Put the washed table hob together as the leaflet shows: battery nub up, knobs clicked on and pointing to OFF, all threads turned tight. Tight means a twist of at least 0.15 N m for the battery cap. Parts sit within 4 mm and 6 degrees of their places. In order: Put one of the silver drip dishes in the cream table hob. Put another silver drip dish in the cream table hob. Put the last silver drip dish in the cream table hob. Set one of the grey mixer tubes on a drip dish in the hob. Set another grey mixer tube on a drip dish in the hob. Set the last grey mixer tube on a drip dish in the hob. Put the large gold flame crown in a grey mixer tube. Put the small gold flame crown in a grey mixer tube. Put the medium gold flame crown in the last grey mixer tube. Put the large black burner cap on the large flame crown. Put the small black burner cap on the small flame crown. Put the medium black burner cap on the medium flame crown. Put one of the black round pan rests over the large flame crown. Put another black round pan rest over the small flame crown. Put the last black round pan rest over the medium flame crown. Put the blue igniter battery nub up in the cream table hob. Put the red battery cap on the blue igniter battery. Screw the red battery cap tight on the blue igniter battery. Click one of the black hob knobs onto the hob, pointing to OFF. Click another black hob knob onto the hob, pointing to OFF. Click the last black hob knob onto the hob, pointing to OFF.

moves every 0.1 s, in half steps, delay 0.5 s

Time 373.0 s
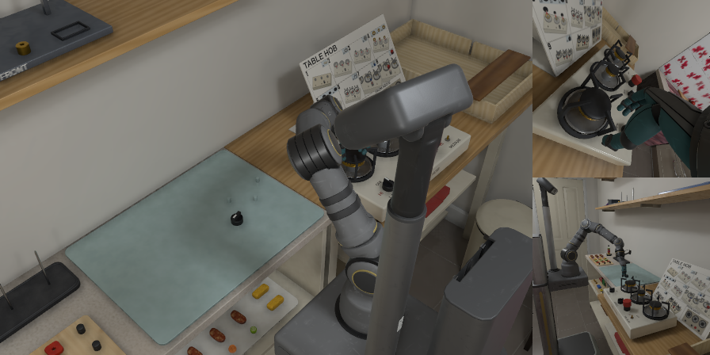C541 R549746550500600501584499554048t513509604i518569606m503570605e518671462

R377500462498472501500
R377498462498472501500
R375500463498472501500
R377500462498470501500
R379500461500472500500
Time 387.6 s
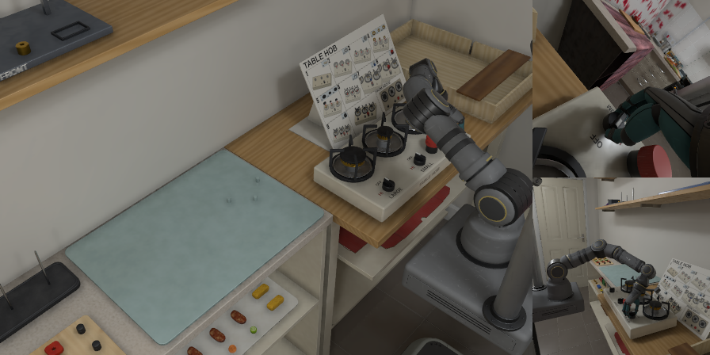C541 R629764593502600501582499442024t513519605i518556605m503554605e589698531

R502502499499492498500
R502504499
R503508496
R501512497
R502518499
R502524499
R502528499
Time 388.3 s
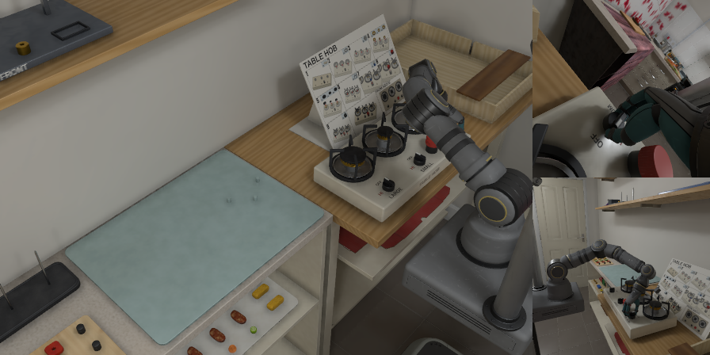C541 R629765593502600501583499444024t513519605i518556605m503554605e589698531

R502528499t502530489m501492497
hold
hold
hold
R502514499
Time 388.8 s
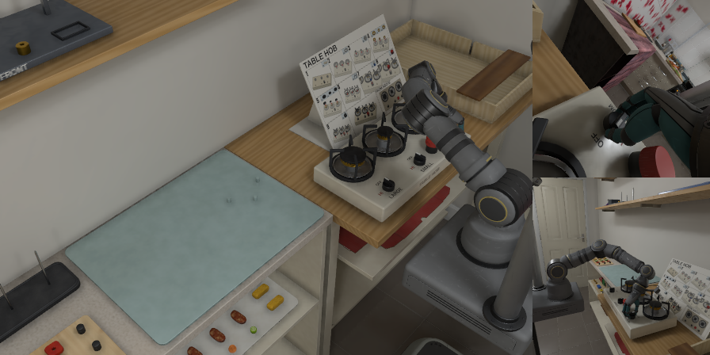C541 R629765593503600502584499446023t514518605i517556605m503554604e589699531

R502504499
R500496500
R500490500
hold
R502492499
hold
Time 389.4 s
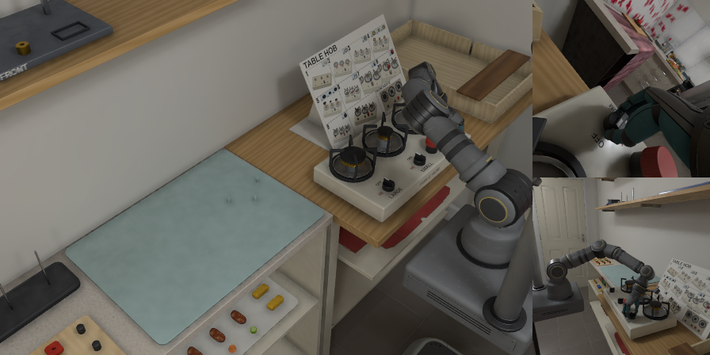C541 R629766593502600502584499445023t513517604i517555605m503553604e589699531

hold
Rt501516496i500490497m500496498
R502492499t500501500i500500501m500499500
R502490499t500499500i500501500m500501500
R502488499t500499500i500502500m500502500
R499472498t500499499i500502499m500502499
R499450498t500499499i500502499m500502499
